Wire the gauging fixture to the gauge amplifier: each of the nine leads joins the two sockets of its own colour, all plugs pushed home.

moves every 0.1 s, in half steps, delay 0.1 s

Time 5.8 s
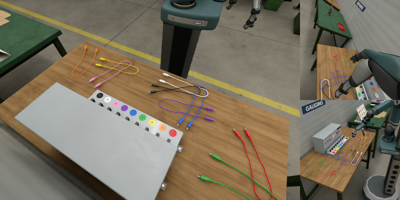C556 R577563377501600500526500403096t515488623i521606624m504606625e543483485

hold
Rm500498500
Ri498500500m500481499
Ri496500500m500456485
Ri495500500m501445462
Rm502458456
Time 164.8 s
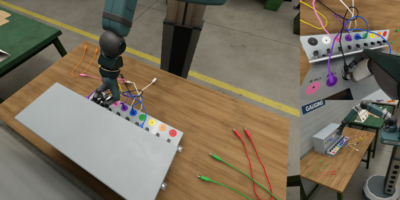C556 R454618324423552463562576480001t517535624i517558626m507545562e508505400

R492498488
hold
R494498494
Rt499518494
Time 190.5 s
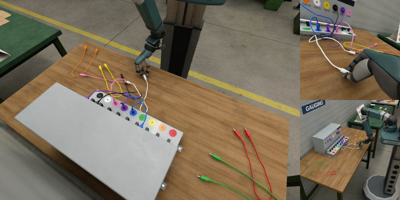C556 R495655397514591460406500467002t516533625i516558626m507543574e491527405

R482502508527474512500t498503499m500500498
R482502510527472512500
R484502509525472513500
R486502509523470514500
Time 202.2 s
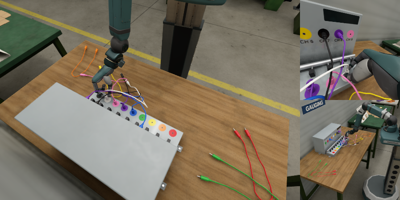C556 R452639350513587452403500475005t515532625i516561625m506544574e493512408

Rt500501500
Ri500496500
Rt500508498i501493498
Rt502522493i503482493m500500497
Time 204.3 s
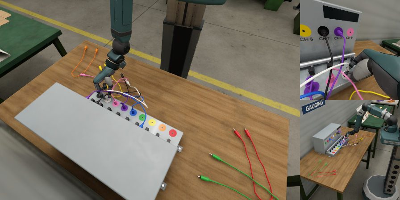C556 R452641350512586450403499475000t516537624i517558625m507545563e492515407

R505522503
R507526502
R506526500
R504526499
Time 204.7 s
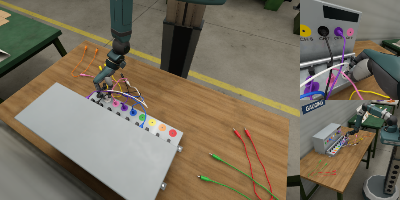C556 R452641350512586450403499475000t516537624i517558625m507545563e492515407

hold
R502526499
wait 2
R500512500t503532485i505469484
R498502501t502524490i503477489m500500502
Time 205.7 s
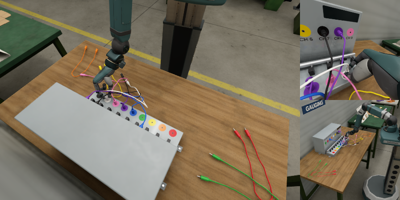C556 R452641350512587451403500475002t515535624i516559625m507544567e492514408

R496474522500504500500t500491500i499508500m500500502
R501464529t500495500m500500502
R510452531500502500500i500502500
R518444532500502500500m499500502
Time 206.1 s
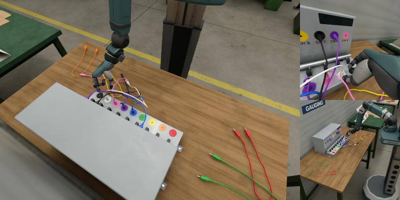C556 R452635355511587451403500477017t515525624i515569625m507544572e492509410

R522448529
R519458521m500500502
R512476511
hold
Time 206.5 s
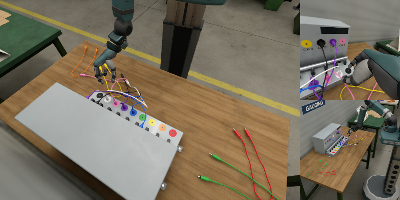C556 R456625360511587451402500478017t515524624i515569625m506544574e495498414

hold
hold
hold
R500504513503498501500t500504500i500496500
R499510530508496504500t501508499i501493499m500500499
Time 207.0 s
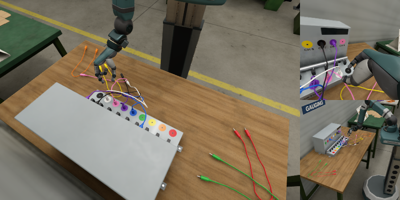C556 R456625361511587451402500478017t515524624i515569625m507544574e495496414

R497516549513494507500t500503500i500497500m499500500
R497520562517494507500t501510498i501491498m500500499
R496524573519492507500t500498501i500502501m500500501
R496526579519492509500t501508498i501492498m500500499
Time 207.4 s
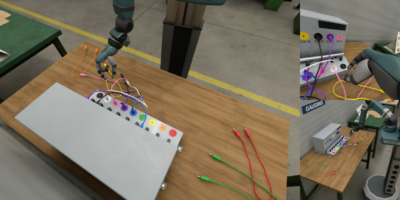C556 R456628370509591459403498474008t515530624i516563625m506544574e493496417

R497526583521492508500t499496501i499504501m500500501
R497528583521492506500
R496532575521490506500
R495536563521488506500
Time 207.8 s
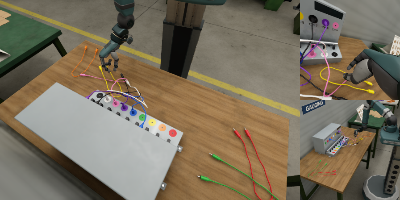C556 R455633387507596472405497468007t515531624i516563625m506544574e488497422

R495540545520486504500
R497542530518484503500t500499500
R498538515514486504500
R499530504509488503500
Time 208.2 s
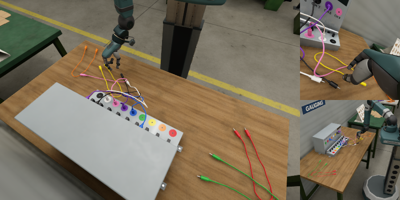C556 R454641397505599487409499459010t515529624i515564625m506544575e483502424

R500516500
R500506500502498499500
hold
hold
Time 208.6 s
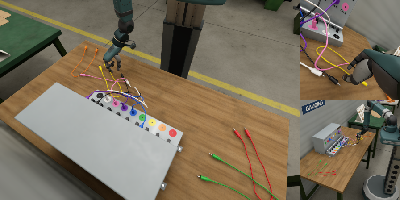C556 R454645398505600491411500454011t515529624i515564625m506544575e482506423

hold
R510508499500498500500
R523514499500496500500
R534522500500496500500
R536528501500494500500
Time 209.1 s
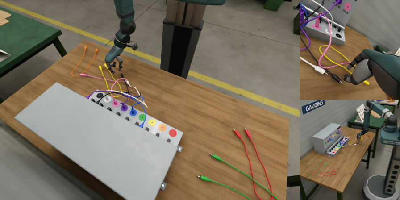C556 R457647398505600491412500453011t515529624i515564625m506544575e482507422

R528532502
R515530500
R506526498
R502520499
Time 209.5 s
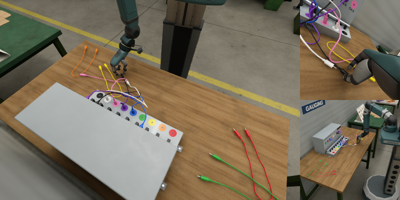C556 R462653398505600492413500450011t515529624i515564625m506544575e482512420

R500510500
hold
hold
Rt500505500i500496500
hold
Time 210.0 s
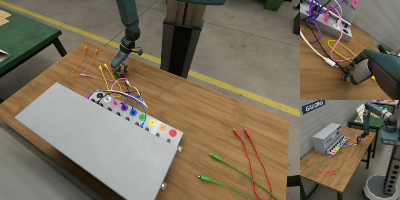C556 R462655398505600492413500451011t515528624i515564625m506544575e481515419

Ri500496500
Rt500504500i500495500
Rt500504500
Rt500502500i501495500
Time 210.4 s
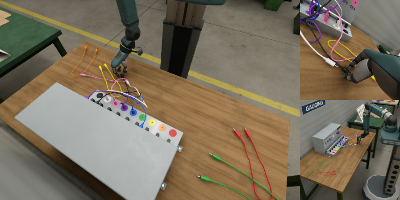C556 R462655398505600491413500451004t515533624i515560625m506544575e481515419

Rt500502499i500497499m500500499
R500502500m500500497
R501502502505494503500
R504502505511482507500m500500497
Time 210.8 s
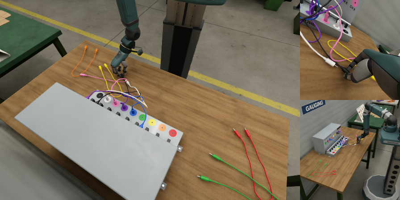C556 R462655398505600491413500451003t515534624i516559626m506544574e481515419

R507502508516472512500
R509504510519468513500
R509504510519468513500
R509504510517468515500
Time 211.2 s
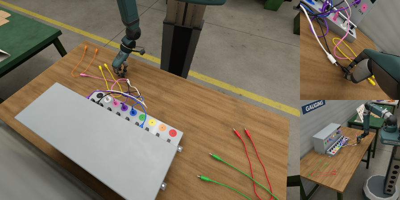C556 R462655399498600501422499437003t515534624i516559626m506544571e482514419

R507506510516468516500
R509506510516470516500
R509506510516470518500
R510506512514470519500
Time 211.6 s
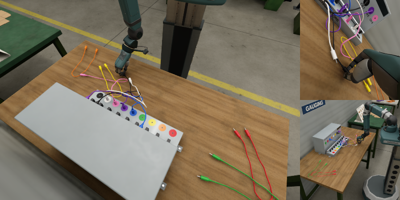C556 R463655401485598511438499421003t515534624i515560626m506544571e482515418

R510506512515470520500m500500499
R510506512513470521500
R509506510514472523500i501496499
R509506510512472524500
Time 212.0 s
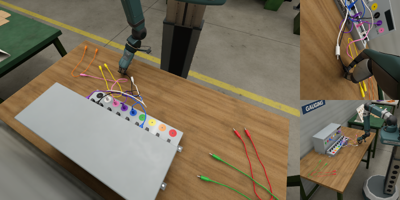C556 R465655403468594515456499410003t515534624i515560626m507544570e483517417

R509508510510474526500
R509508510509474529500
R507508510509476529500
R507510508507478529500
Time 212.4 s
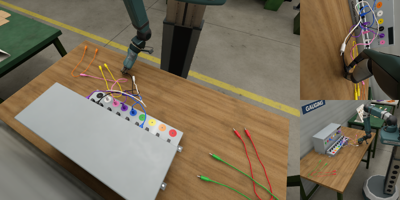C556 R465655405451586514472499404003t515535624i515560626m507544570e483523415

R507510508506478532500
R507510508506480534500
R506510506506482534500
R506510506505484534500
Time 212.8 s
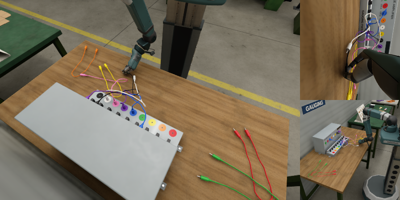C556 R466656406429570507489499401003t515535624i515561626m507544570e483532414

R506508505502488527500
R503506501500494515500
hold
hold
